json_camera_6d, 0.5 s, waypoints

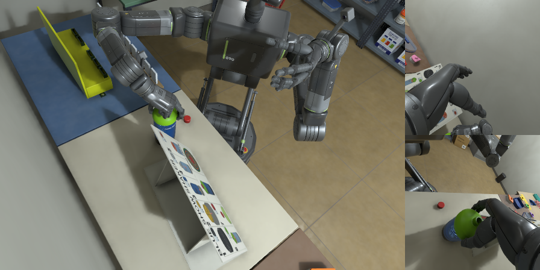R -132 -77 958, -11 54 84, 99 16 3, 80, tips 15 0 124, 24 95 125, 6 95 125, -10 43 56, -22 42 51. L 170 -184 649, -98 -7 -19, -5 -84 55, 96, tips 15 12 123, 21 -106 124, 4 -106 125, -13 -107 122, -28 -104 102. Base. Camera 1723, 11 -53 -84
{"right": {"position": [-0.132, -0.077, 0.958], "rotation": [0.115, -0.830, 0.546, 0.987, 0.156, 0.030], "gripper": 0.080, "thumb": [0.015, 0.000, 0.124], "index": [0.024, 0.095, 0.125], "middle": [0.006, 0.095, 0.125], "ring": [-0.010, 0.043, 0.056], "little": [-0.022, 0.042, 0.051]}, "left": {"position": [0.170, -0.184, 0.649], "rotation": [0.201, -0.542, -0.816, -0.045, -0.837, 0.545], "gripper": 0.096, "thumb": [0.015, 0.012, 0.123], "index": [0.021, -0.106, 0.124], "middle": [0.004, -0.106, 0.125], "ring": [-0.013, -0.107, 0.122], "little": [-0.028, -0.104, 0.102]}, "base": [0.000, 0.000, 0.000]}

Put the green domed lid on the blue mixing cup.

{"right": {"position": [-0.132, -0.071, 0.966], "rotation": [0.720, -0.540, 0.436, 0.685, 0.655, -0.320], "gripper": 0.065, "thumb": [0.017, 0.038, 0.121], "index": [0.022, 0.075, 0.126], "middle": [0.006, 0.076, 0.124], "ring": [-0.010, 0.044, 0.055], "little": [-0.021, 0.042, 0.051]}, "left": {"position": [0.170, -0.184, 0.649], "rotation": [0.202, -0.543, -0.815, -0.045, -0.837, 0.546], "gripper": 0.096, "thumb": [0.015, 0.012, 0.123], "index": [0.021, -0.106, 0.124], "middle": [0.004, -0.106, 0.125], "ring": [-0.013, -0.107, 0.122], "little": [-0.028, -0.104, 0.102]}, "base": [0.000, 0.000, 0.000]}
